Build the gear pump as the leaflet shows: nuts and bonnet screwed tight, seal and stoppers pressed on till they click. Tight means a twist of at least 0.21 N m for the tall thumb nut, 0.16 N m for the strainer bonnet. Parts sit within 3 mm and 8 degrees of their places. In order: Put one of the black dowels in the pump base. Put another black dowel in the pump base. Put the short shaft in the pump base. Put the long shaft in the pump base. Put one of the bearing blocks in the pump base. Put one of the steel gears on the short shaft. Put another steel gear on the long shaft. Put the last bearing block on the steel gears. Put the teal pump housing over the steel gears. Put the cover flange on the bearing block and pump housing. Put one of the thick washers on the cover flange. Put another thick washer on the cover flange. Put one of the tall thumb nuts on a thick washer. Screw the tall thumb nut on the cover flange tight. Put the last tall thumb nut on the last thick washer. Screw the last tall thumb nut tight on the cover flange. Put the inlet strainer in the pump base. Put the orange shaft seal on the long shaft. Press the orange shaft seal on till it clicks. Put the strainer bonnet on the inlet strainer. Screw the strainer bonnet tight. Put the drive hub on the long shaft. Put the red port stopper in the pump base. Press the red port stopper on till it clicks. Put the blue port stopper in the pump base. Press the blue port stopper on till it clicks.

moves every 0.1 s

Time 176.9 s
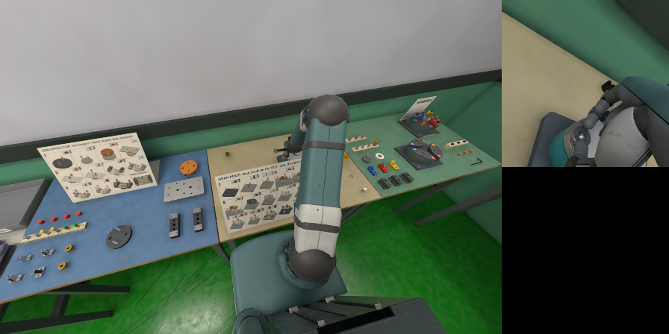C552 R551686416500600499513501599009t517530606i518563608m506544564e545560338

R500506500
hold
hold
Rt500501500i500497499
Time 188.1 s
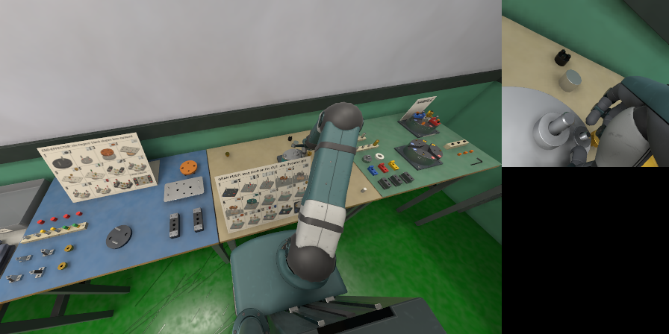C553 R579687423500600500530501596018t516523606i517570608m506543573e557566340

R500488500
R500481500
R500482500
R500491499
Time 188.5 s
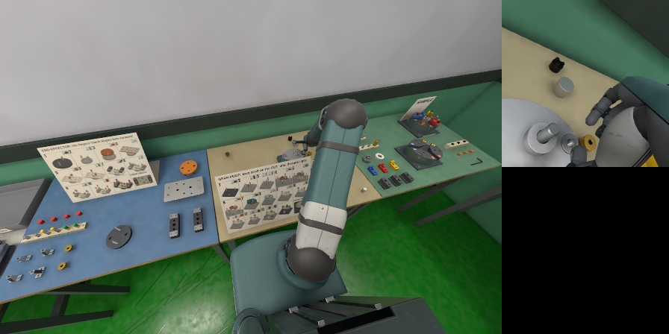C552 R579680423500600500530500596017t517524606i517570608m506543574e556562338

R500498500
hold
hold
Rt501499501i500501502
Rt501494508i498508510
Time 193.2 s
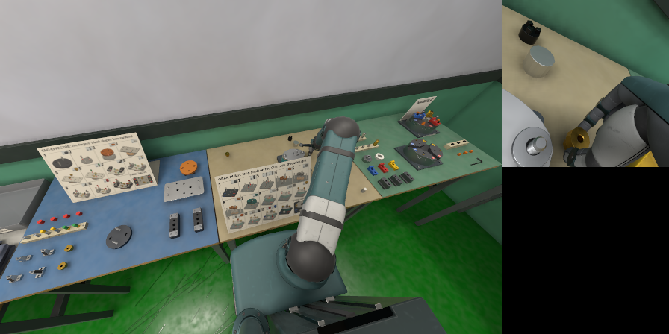C553 R594696431500600500537500593012t515527624i515565625m507544571e565581346

Rt501510498m500500497
Rm500500497
Rm500500497
R500493500
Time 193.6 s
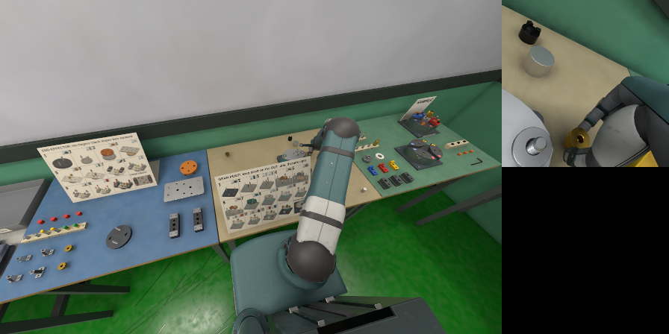C553 R594696431500600500537500593012t516527624i515565625m507544568e565581346

R500483500m500500497
R500476500
R500473500m500500497
R497469499
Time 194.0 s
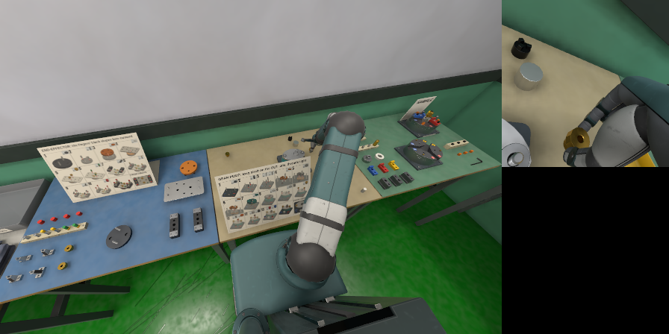C553 R594685431500600500537500593012t516528624i515565625m507544564e564574343

R491465497500499500500
R481465493500497500500m500501498
R470468489499496500500
R463472487499495500500
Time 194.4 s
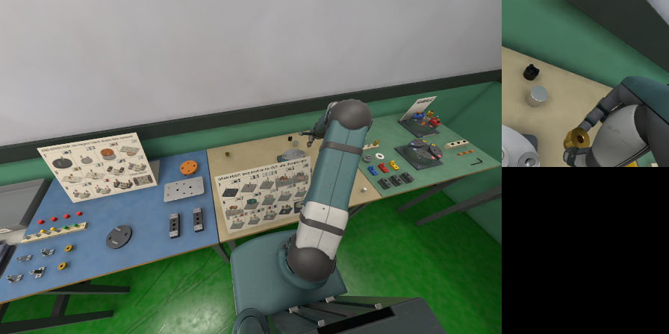C553 R584671428500600500532500595012t516528624i515565625m507545562e559562337

R458478486499494500500
R456484485499493500500
R454490485500493500500
R453498485500493501500
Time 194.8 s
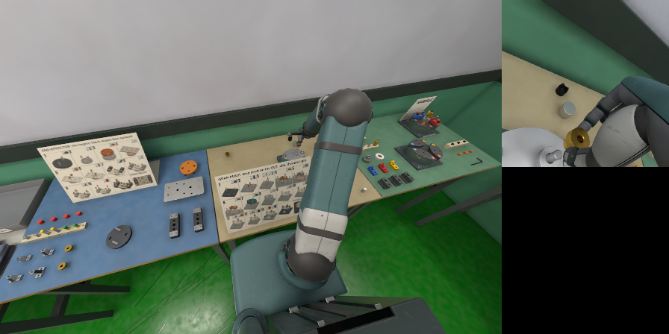C552 R566665421500600501522499598012t516528624i515565625m507545562e550552330

R452506484499492501500
R460514487499493500500
R474521492500495500500
R486519496
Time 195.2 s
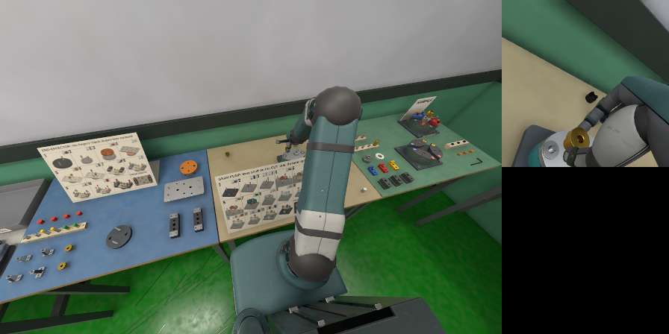C553 R552672416500600500513500599012t516528624i515565625m507545562e544551330

R494510499
hold
hold
hold
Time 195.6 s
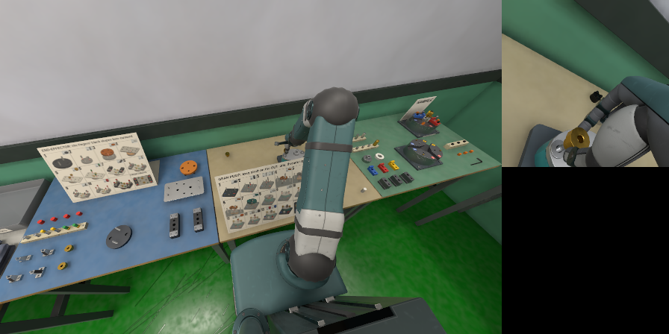C553 R551673416500600500513500599012t516528624i515565625m507545562e544552331

R500505500
R500510500
R500511501
R500510500
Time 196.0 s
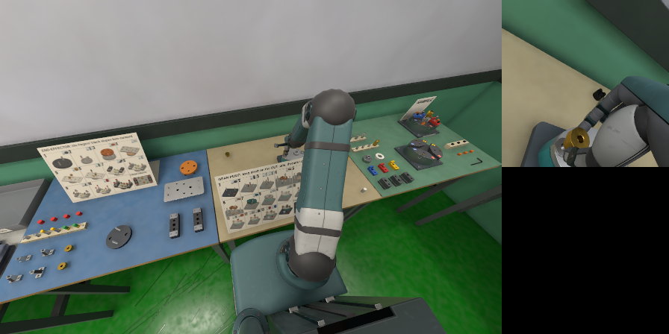C553 R551677416500600500513500599012t516528624i515565625m507545562e544554333

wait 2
R500500500
hold
Rm500500501
Rt500500499i500501500m500500502
Rt500495500i500505500
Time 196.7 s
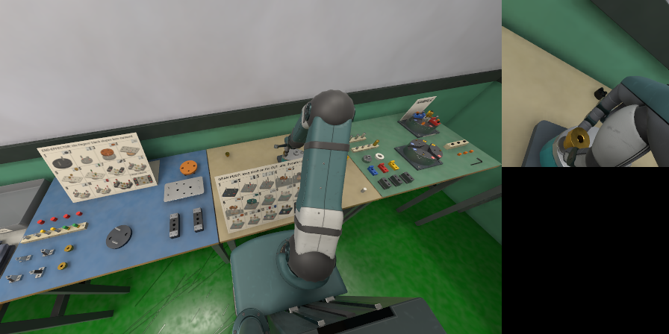C552 R551678416500600500513500599014t515527624i515566625m507545563e544555334

Rt496496500i504504500m500500503
Rt490499500i510501500
Rt485504500i514496500m500499502
Rt486507500i513493500m500500502
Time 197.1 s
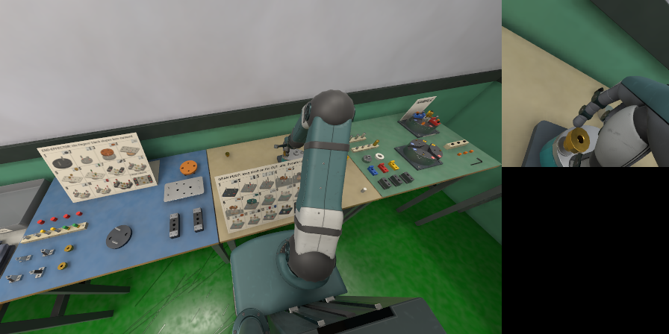C553 R551678416500600500513500599014t503526624i527567625m507545566e544555334

Rt493509500i506492499
Rt502511500i499490499
Rt508512499i494488497m500500501
Rt511508500i494491498
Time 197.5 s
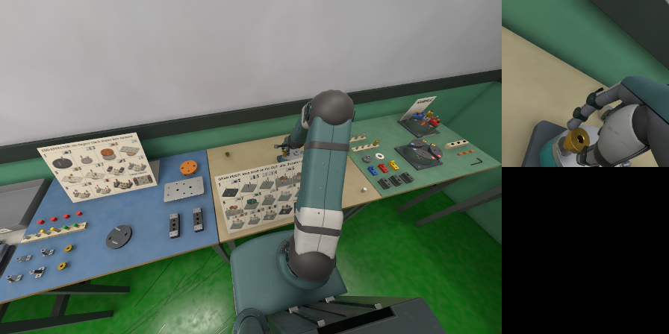C553 R551678416500600500513500599001t501535624i529558625m507545568e544555334

hold
Rt510506499i495493497
Rt510506498i494492496m500500501
Rt511507497i493492496
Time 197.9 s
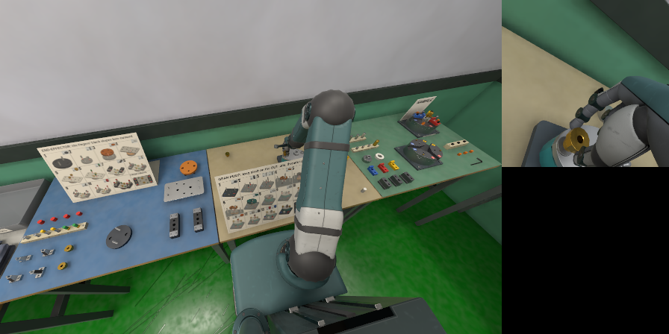C553 R551678416500600500513500599006t504531624i526561625m507545568e544555334

Rt512508497
Rt512509497i494491497
Rt511511497i495490497
Rt510512497i495490497
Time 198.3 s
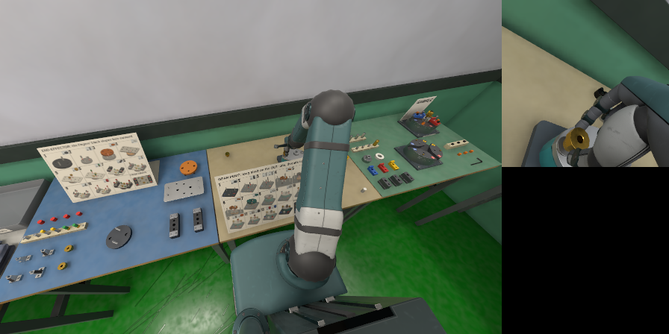C553 R551678416500600500513500599011t512528624i518564625m507545569e544555334

Rt505500500i496501500
Rt503498500i498503500
Rt502496500i500505500
Rt499497500i502503500
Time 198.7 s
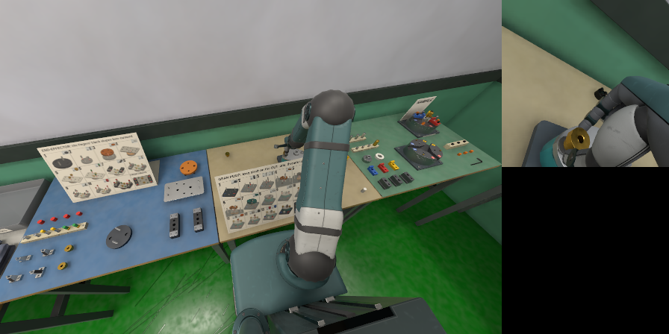C553 R551678416500600500513500599016t515525624i515568625m507545569e544555334

Rt493499500i508501500
Rt486503500i513497500
Rt485507500i514493500
Rt490508499i509492499
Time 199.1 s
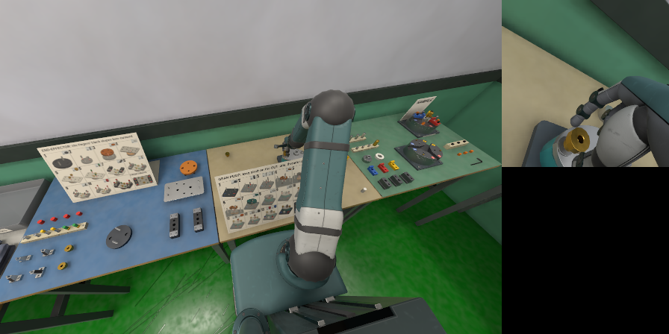C553 R551678416500600500513500599012t500528625i530565626m507545569e544555334

Rt499509499i501491498
Rt506511499i495489497
Rt509512499i493489497
Rt510508500i495492498
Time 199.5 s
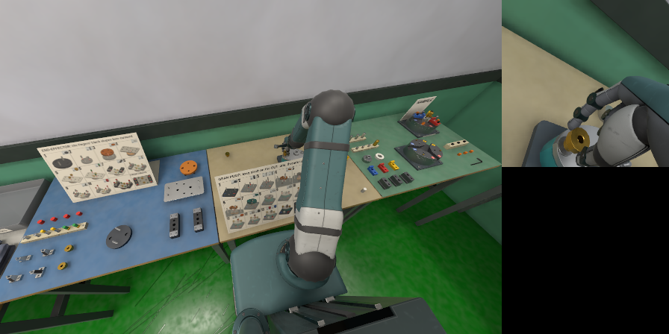C552 R551678416500600500513500599003t501533624i529559625m507545569e544555334

Ri495492498
Rt511507499i495493497
Rt512507498i494492497
Rt512508497i493492496
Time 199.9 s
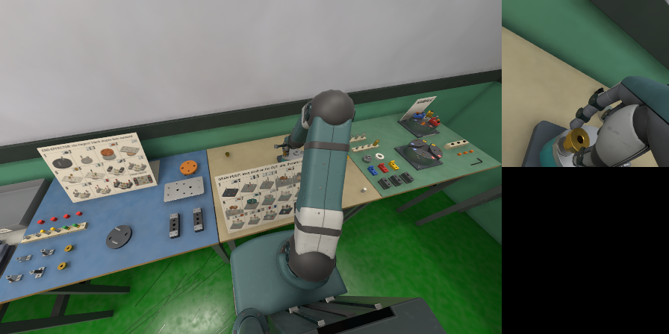C553 R551678416500600500513500599008t505530625i525561625m507545569e544555334

Rt512509497i493492496
Rt512511497i494491497
Ri495490497
Rt509512497
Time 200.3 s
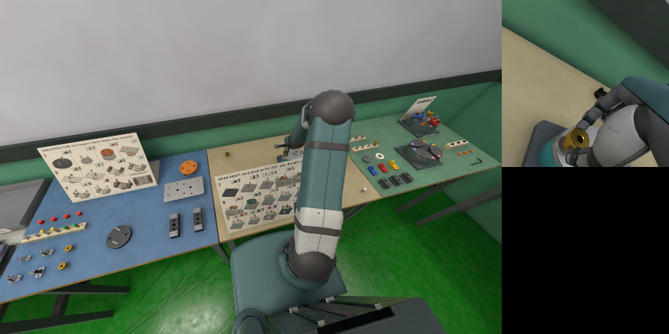C552 R551678416500600500513500599012t513528625i517565625m507545569e544555334

Rt503499500i497501500
Rt502496500i499504500
Rt500496499i500505499
Rt495498499i505503499
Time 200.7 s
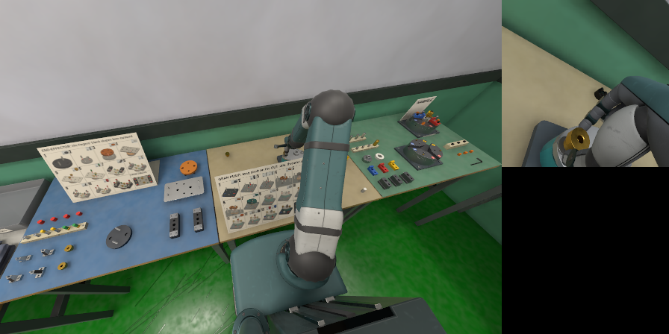C553 R551678416500600500513500599017t515524624i515569625m507545569e544555334

Rt488501500i511499500
Rt485505500i515494501
Rt487507500i512493500
Rt495509499i504492499
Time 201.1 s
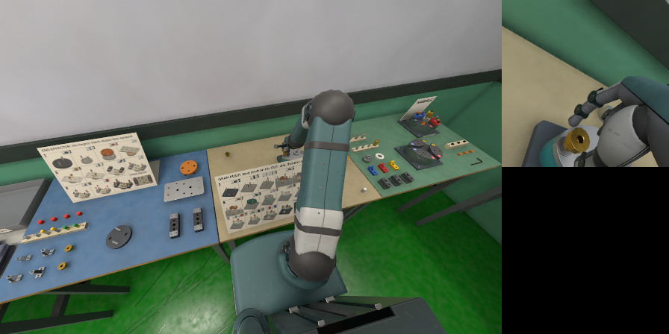C553 R551678416500600500513500599010t499529624i531563625m507545569e544555334

Rt504511499i497490498
Rt509513499i493488497
Rt511508500
Ri495492498
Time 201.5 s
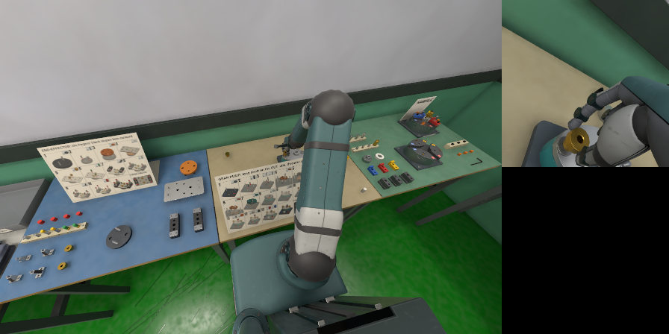C552 R551678416500600500513500599004t501533624i528559625m507545569e544555334

Rt510507499i495492497
Rt511507498i494492497
Rt512508497i494492496
Rt512509497i493492496
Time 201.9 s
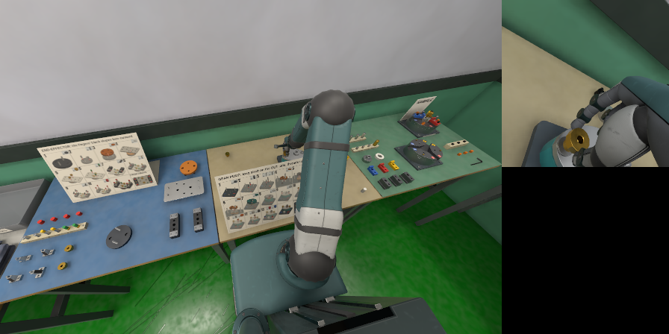C553 R551678416500600500513500599008t505530624i524562625m507545569e544555334

Rt513510497i494491496
Rt512511497i494490497
Rt510512497
Rt505500500i497501500
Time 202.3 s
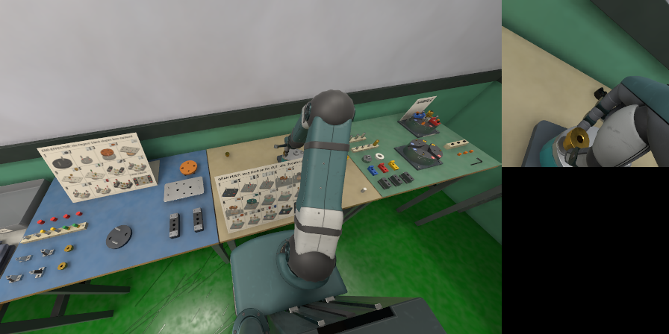C552 R551678416500600500513500599012t514528625i516565625m507545569e544555334

Rt502497500i499503500
Rt501495500i499505500
Rt498497500i503503500
Rt491500500i508500500
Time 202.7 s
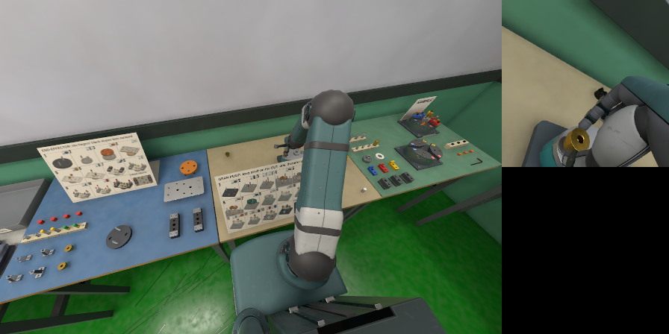C553 R551678416500600500513500599018t514523625i517569625m507545569e544555334

Rt486504500i514496500
Rt485507500i514493500
Rt492508499i508492499
Rt501510499i500491498
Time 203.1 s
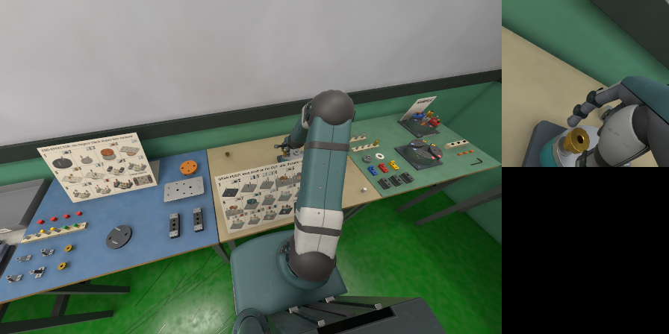C553 R551678416500600500513500599007t499531624i532562625m507545569e544555334

Rt508512499i494489497
Rt509512499i493489497
Rt510507500i495492498
Rt510507499i495492498
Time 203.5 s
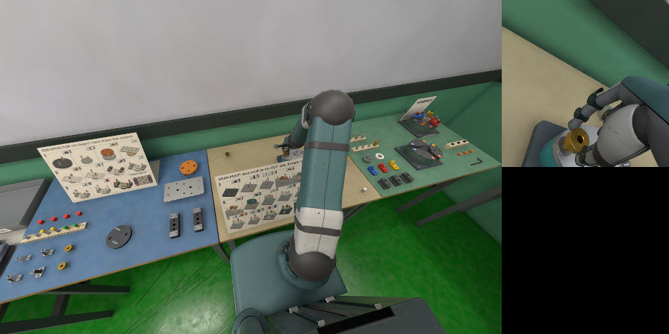C552 R551678416500600500513500599004t502533625i528559625m507545569e544555334

Rt511507498i495493497
Rt511507498i493492497
Rt512508497i493492496
Rt512509497i493492496
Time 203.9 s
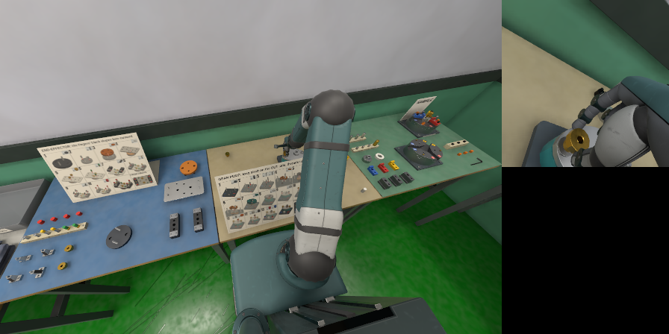C553 R551678416500600500513500599010t507529624i522563625m507545569e544555334

Rt512511497i494491496
Rt511512497
Ri498489497
Rt502499499i498502500
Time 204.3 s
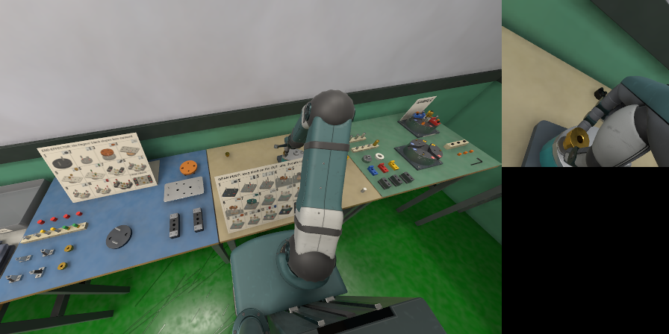C553 R551678416500600500513500599012t515527625i515565625m507545569e544555334

R500500500t501496499i499505500
Rt499496500i501504500
Rt494498500i507502500
Rt487502500i512498500
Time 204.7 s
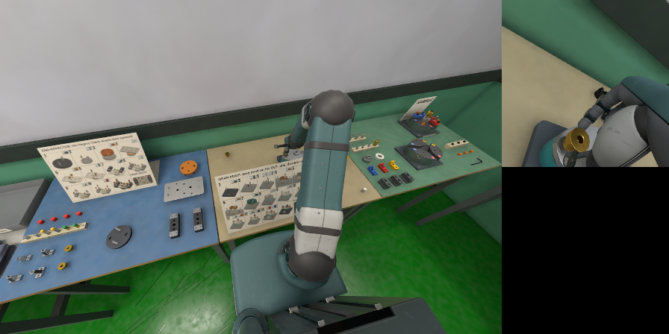C553 R551678416500600500513500599018t512524624i519569625m507545569e544555334

Rt485506500i515494500
Rt489508500i510492500
Rt497509500i503491499
Rt505511499i496489498
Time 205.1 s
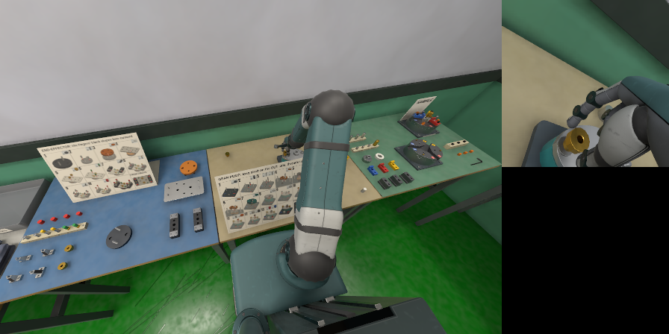C553 R551678416500600500513500599005t499532624i531560625m507545569e544555334

Rt509512499i493488497
Rt510508500i494492498
Rt510507499
Rt511507499i495493497
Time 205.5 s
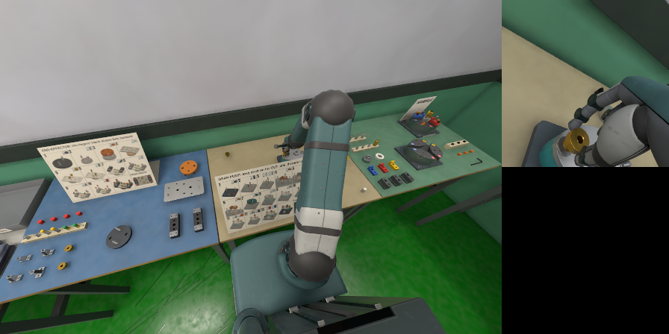C552 R551678416500600500513500599004t502532625i528560625m507545569e544555334

Rt511507498i494493496
Rt512508497i494492496
Rt512509497i493492496
Rt512510497i494491497
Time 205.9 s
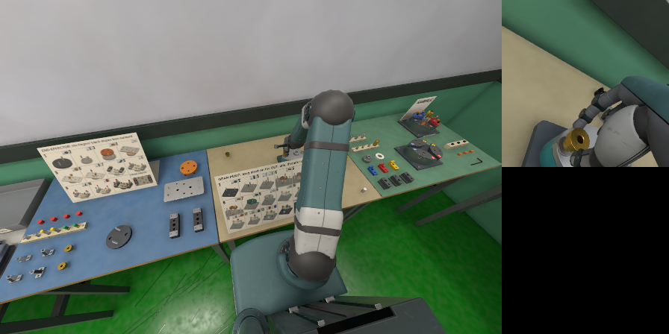C553 R551678416500600500513500599010t508528624i521563625m507545569e544555334

Rt512511497i495490497
Ri497489497
Rt504500500i497501500
Rt502497500i499504500
